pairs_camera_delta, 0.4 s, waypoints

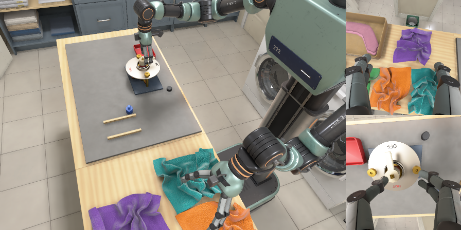R -131 -279 1180, -6 62 78, 34 75 -57, 62, tips 0 -40 146, 12 39 146, -12 39 147. L 69 234 659, -58 69 44, -44 -72 54, 126, tips 0 75 145, 12 -74 147, -12 -74 147. Base. Camera 933, 7 -62 -78

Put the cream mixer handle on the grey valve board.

R: position x=-17 y=-17 z=+21 rotation rx=+0.2 ry=-0.3 rz=+0.2 grip=+1 thumb thumb_x=+0 thumb_y=+0 thumb_z=+0 index index_x=+0 index_y=+0 index_z=+0 middle middle_x=+0 middle_y=+0 middle_z=+0 | L: position x=+0 y=+0 z=+0 | base forward=+0 left=+0 turn_left=+0.0
